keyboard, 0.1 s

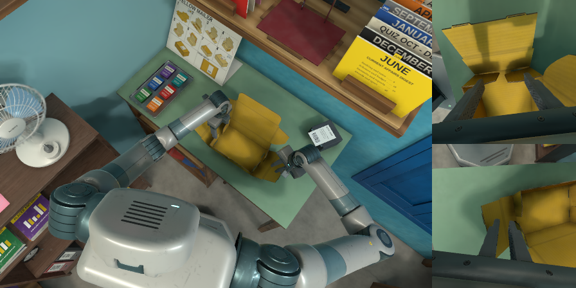R 271 1222 340, -24 97 10, -56 -22 80, 20. L 26 1282 554, 4 100 -4, 59 1 81, 87. Base. Camera 1369, 0 94 35, 100 0 0

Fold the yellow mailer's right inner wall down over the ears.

R> d9 r1 s2 i1 q3 l1 L> z2
